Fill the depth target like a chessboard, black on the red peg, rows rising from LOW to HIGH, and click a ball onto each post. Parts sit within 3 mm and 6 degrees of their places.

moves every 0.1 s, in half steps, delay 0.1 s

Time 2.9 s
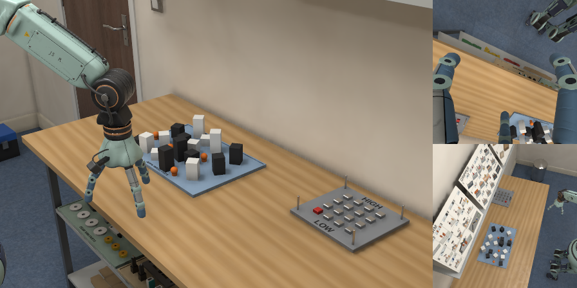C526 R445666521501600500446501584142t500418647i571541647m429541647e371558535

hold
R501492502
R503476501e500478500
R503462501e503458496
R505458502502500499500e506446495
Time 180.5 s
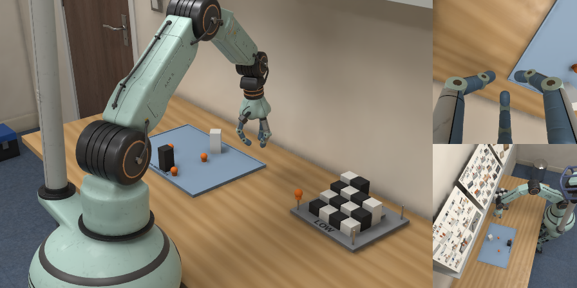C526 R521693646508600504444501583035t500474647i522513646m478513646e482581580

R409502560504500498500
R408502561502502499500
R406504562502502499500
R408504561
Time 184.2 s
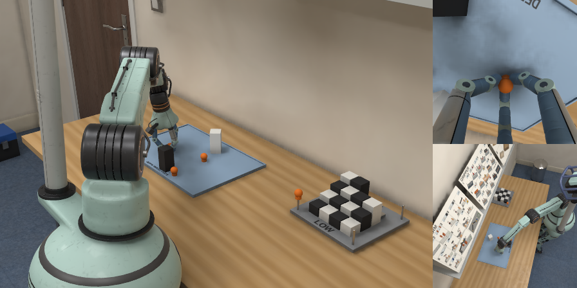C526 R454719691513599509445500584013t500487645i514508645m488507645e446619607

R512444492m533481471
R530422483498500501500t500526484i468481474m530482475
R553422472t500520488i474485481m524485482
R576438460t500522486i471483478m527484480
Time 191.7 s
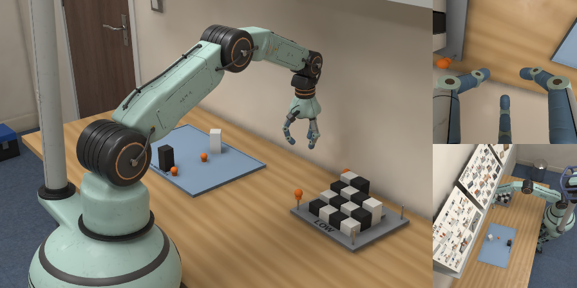C526 R557691643504600506461496592054t500465647i530517647m470518647e500598579

R409498565504528504500
R409498565505528506500
R409500565507528505500
R409500565506528504500
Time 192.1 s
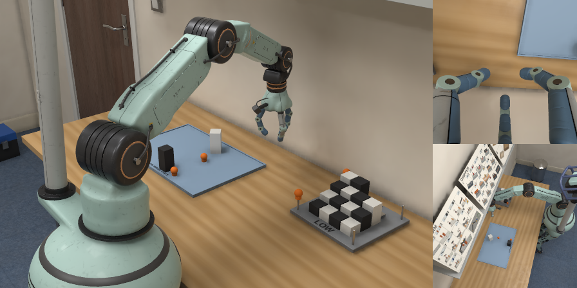C526 R537691658503600509482491598054t500465647i530517647m470518647e490596585

R408498566504528504500
R411498564505528506500
R410502562505522506500
R409506565504514503500
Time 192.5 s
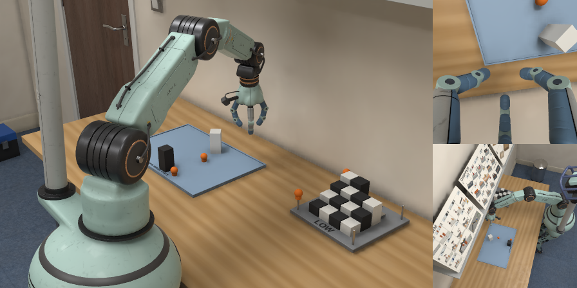C526 R517691672502599513503487599054t500465647i530517647m470518647e481597591

R411510564503508501500
R416514560
R433512549
R454510534
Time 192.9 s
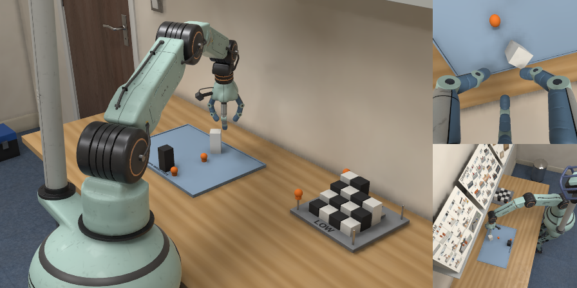C526 R498693685502599514508486599054t500465647i530517647m470518647e472605598

R476508519
R492504506
hold
R500500500
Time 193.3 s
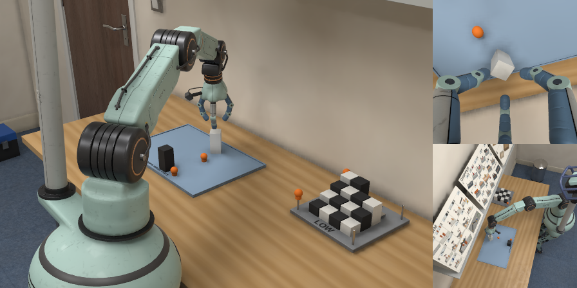C526 R494694689501599514508486599054t500465647i530517647m470518647e470607600

hold
R500508500
R501520497500498500500
R503534496
R502542499
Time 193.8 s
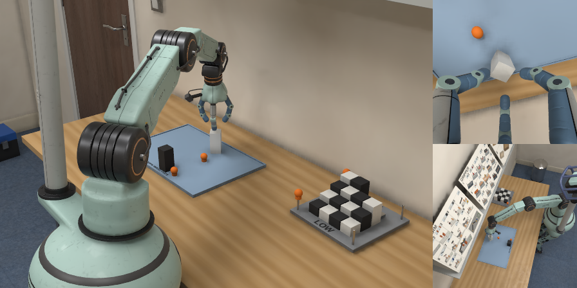C526 R494697688501599514507486599054t500465647i530517647m470518647e470609600

R500540500
R500532500
R500518500
R500508500
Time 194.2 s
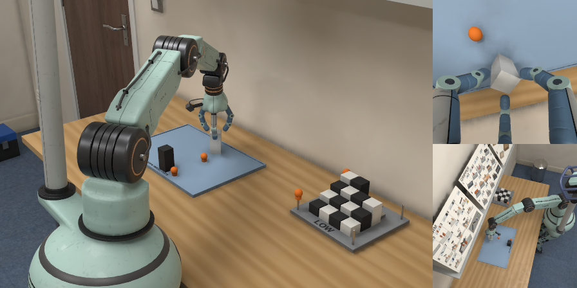C526 R494705688501599514507486599054t500465647i530517647m470518647e471612601

hold
hold
hold
Rt500505500i495497500m504497500
hold
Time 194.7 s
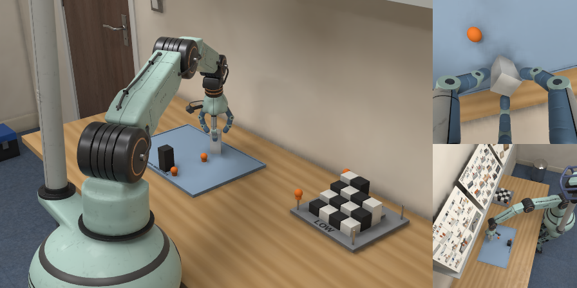C526 R494706688501599514507486599052t500466647i529517647m471517647e471613601

Rt500505500m504497500
Rt500505500i495497500m504498500
Rt500504500m504498500
Rt500502499i496498499m503498499
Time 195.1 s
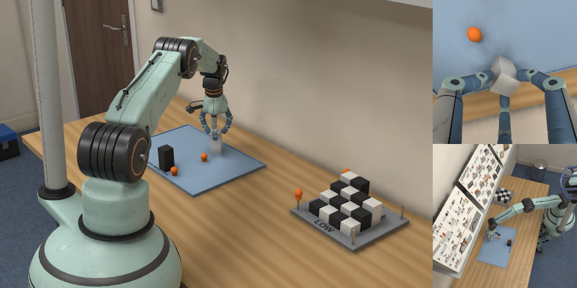C526 R494706688501599514507486599040t500473647i525514647m474514647e471613601

Rt500506498i490495496m510495496
Rt500511495i483491492m517491492
R500488500t500514494i479489490m521489490
R502468499i479490490
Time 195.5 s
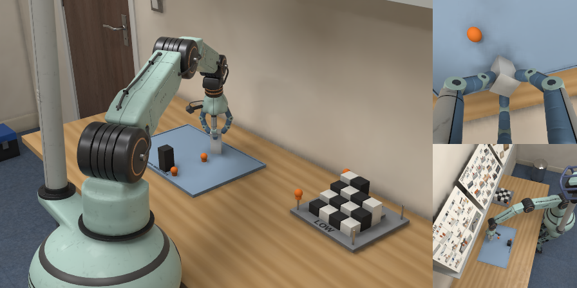C526 R494705688501599514507486599036t500476645i524512646m476512646e471612601

R509444491500496500500
R525420479500492500500
R546418462500488500500
R563432447498484501500
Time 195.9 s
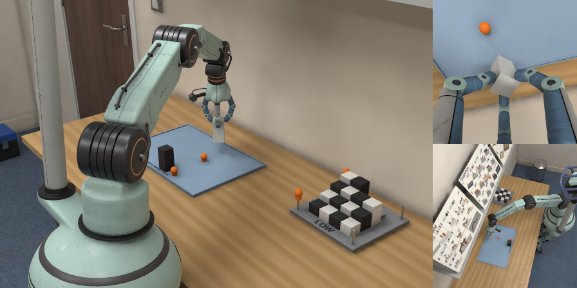C526 R501688682501599515500485599036t500476645i523512646m476512646e473600596

R574452437498482501500
R580464431498480501500
R582474431498482501500
R585482429498482501500
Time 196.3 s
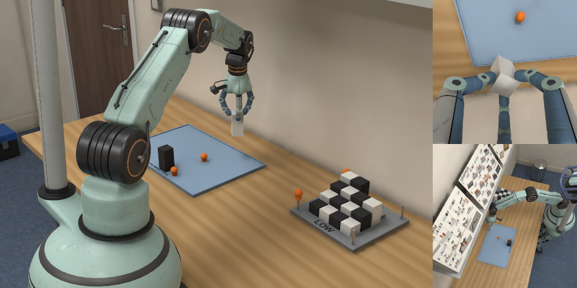C526 R516681669498599514488486598036t500476645i523512646m476512646e481590587

R586486426500480500500
R585486429500480500500
R583486430500482500500m521491491
R583486430500482500500
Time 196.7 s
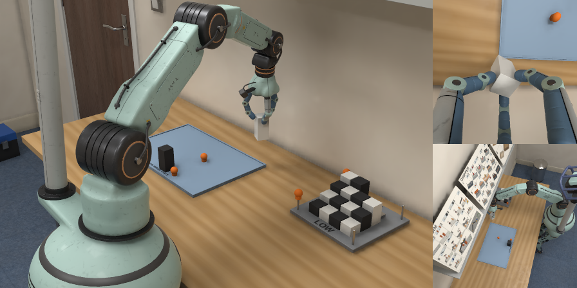C526 R535678653496599514473485595036t500476645i523512646m476512646e491586578

R584488427497482499500
R584488427497482499500
R585488429500480500500
R586488431500482500500
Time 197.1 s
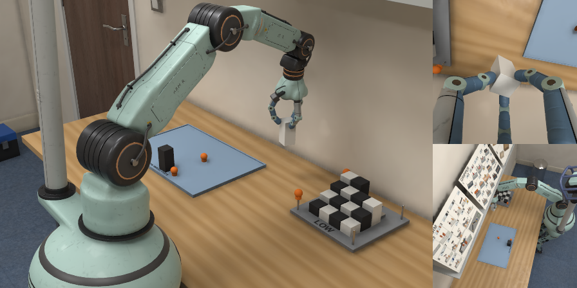C526 R554675637494599513460486590036t500476645i523512646m476512646e500586570

R585492429500482500500
R584496427500480500500
R582500431500482500500
R577508435500484500500
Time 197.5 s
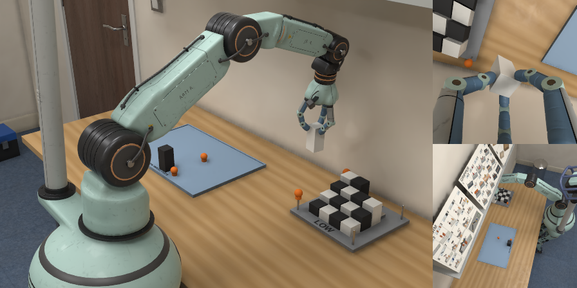C526 R573674622492599512447485584036t500476645i523512646m476512646e510592564

R565510446502488499500
R543510465
R524506481499498498500
Ri479491490
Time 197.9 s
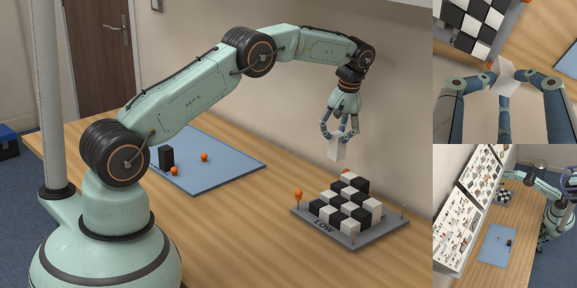C526 R583676613491599512442485580036t500476645i523512646m476512646e516598560

hold
hold
hold
hold
B500496500
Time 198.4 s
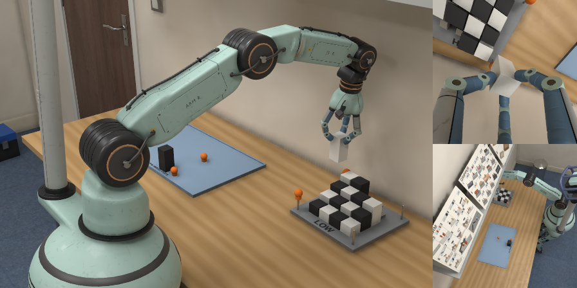C526 R583676613492599512442486580036t500476645i523512646m476512646e516598560

B500490500
B500483500
B500476500
B500471500
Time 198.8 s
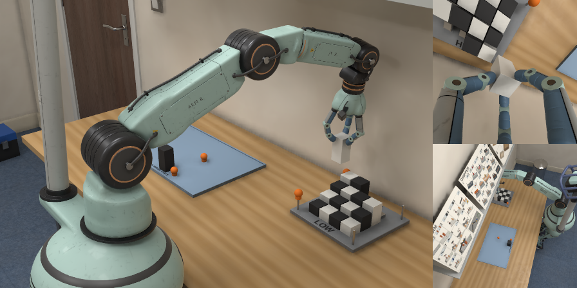C526 R586676609492599512442486580036t500476645i523512646m476512646e520598555

R501500497i478492490m521492491 B500469500
B501468500
B501467500
B500469499
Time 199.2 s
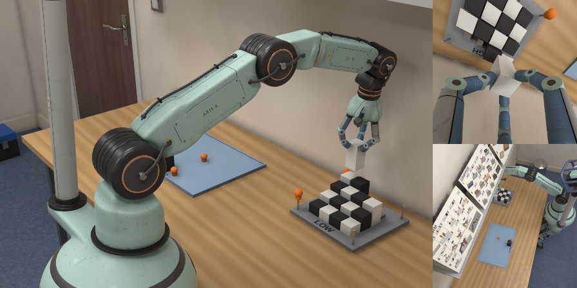C526 R595676598492599512442486580036t500476645i523513646m476513646e529598544

B500473499
B500478500
B500484500
B500492500
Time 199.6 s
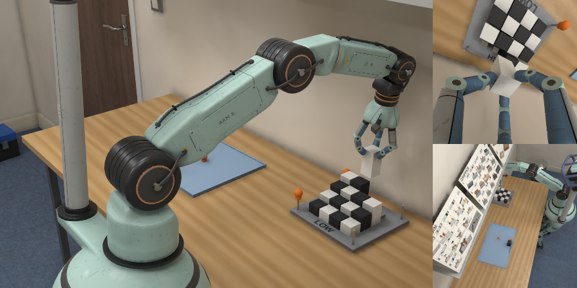C526 R602676588492599512442485580036t500476645i523513646m476513646e535598535

hold
hold
hold
hold
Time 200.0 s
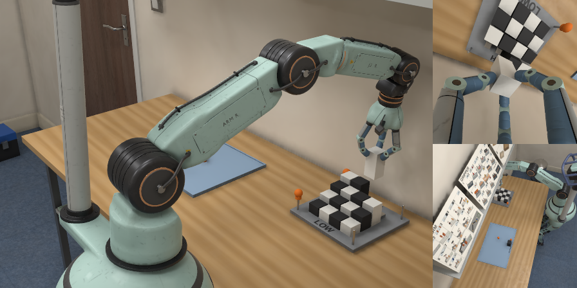C526 R602676588492599512442486581036t500476645i523513646m476513646e535598535

hold
R500520500500498500500m522492490
R498544501497498499500
R498570501
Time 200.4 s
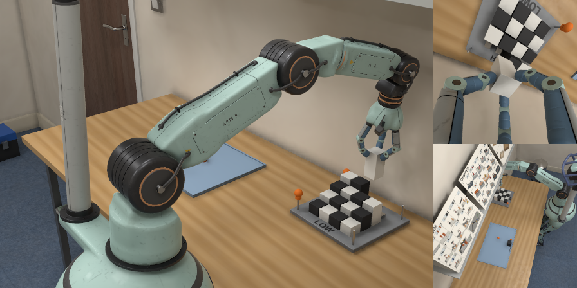C526 R602679588492599512442486580036t500476645i523513646m476513646e535600536

R499588503
R500586500
R500572500
R500548500
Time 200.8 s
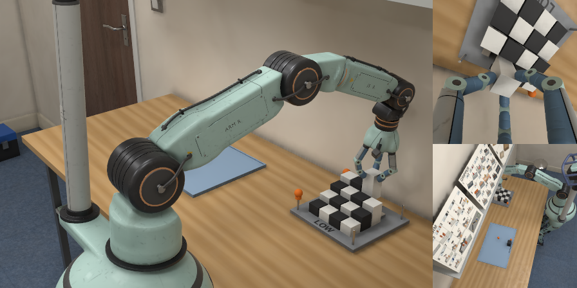C526 R602697588492599510442487580036t500476645i523513646m476513646e538608537

R500532500
R500520500
R500516500
R500510500
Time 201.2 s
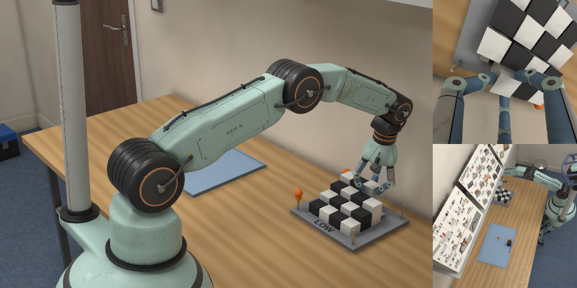C526 R602704588492599511442487580035t500476645i523513646m476513646e539611538

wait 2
Rt500506498i488496496m512496496
Rt500499500i499500500m501500500
Rt500498500i502501500m498501500
Rt500496500i503502500m497502500
